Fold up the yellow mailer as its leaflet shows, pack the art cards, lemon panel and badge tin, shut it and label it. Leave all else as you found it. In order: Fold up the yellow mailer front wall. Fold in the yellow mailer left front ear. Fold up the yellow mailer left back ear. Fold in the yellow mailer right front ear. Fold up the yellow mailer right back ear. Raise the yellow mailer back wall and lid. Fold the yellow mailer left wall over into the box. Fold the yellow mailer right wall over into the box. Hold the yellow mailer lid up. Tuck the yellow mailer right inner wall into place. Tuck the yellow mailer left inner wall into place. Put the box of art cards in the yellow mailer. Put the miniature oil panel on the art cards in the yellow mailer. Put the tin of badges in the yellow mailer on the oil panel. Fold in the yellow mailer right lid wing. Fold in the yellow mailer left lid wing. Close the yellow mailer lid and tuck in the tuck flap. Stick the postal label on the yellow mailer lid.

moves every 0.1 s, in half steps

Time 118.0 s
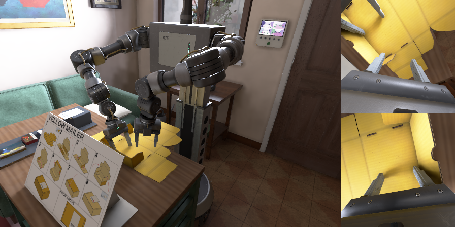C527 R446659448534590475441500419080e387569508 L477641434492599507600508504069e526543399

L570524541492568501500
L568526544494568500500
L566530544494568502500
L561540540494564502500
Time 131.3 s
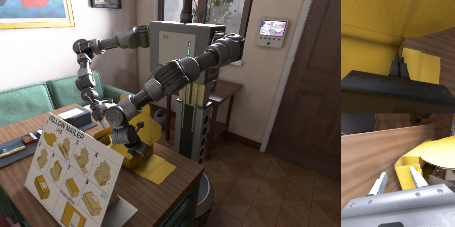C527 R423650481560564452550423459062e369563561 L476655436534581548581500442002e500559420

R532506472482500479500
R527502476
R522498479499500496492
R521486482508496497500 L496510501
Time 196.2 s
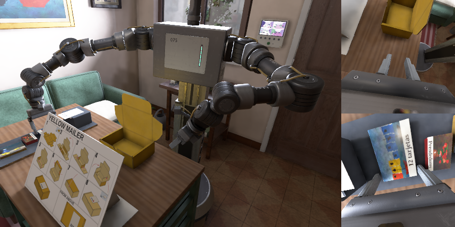C527 R334656484516598488441500419101e366559527 L506623416452581533557500582036e595553403

hold
R496506499499500498497
hold
R497508499499502498497
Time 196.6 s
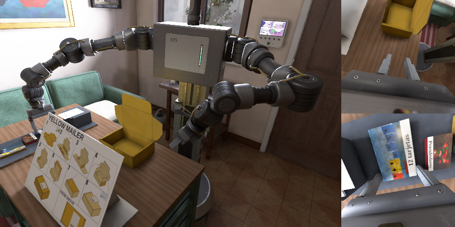C527 R334656484516598488441500419095e366559527 L506623416452581533557500582036e595553403

R496508499500502500500
R496508499500500500497
hold
R497506499499500498497
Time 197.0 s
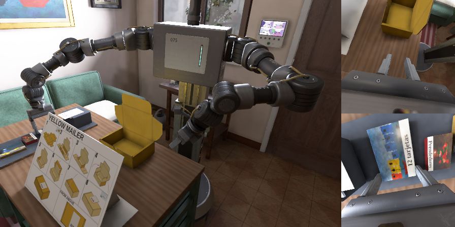C527 R334656484516598487441499419090e366559528 L506623416452581533557500582036e595553403

hold
R496502499
R494480500
R492458503
R492466503
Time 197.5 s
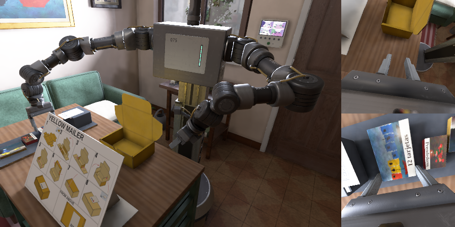C527 R334651484516598487441499419090e365556530 L506623416452581533557500582036e595553403

R494488502
hold
hold
hold
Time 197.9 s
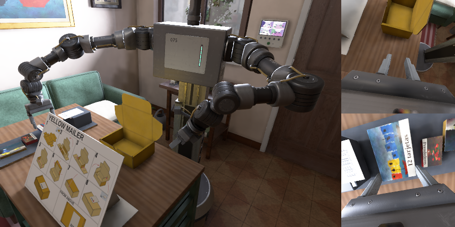C527 R334649484516598487441499419090e365555531 L506623416452581533557500582036e595553403

hold
R497506499
R495508498
hold
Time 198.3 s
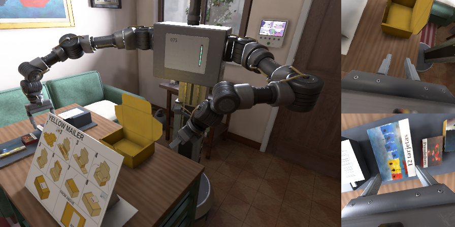C527 R334649484516598487441499419090e365555530 L506623416452581533557500582036e595553403

hold
hold
hold
R498456501
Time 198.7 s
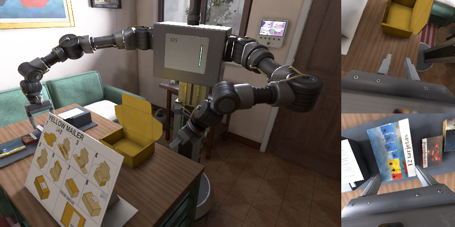C527 R334649484516598488441500419090e365555530 L506623416452581533557500582036e595553403

R502412499
R522410496e491424529
R550440493
R580470487
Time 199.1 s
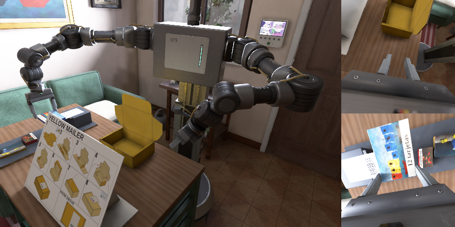C527 R341632483516598488441499419090e363544540 L506623416452581533557500582036e595553403

R599494480501498497500
R609506479
R614508479499498498500
R615506479
